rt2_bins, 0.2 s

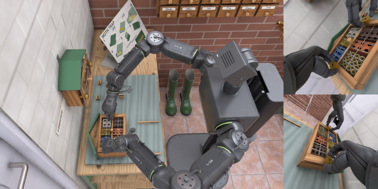R 581 -44 919, 1 3 -100, 38 92 4, 29, tips 12 18 104, 20 60 105, 5 60 105, -9 33 56, -18 33 50. L 583 143 919, 3 -1 -100, -95 32 -3, 20, tips 12 -22 104, 20 -56 105, 5 -54 105, -8 -34 55, -18 -33 50. Base. Camera 457 539 1953, -3 -56 -83, -100 4 1

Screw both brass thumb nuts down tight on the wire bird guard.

0 128 128 128 128 128 128 163 128 128 128 128 128 128 128 128 128 128 128 128 128 128 128 128 128 128 128 128 129 246 129 119 124 127 133 127 127 131 127 128 128 126 128 128 127 128 128 128
